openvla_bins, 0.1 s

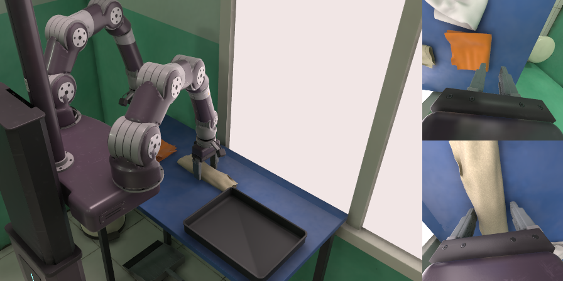R -20 109 1612, -2 82 57, -69 41 -60, 75. L -270 -73 1718, -1 82 58, -73 -40 55, 31. Base. Camera 1041, 1 -82 -58

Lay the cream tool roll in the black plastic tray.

128 130 128 128 128 128 204 128 128 128 128 128 128 84 128 128 128
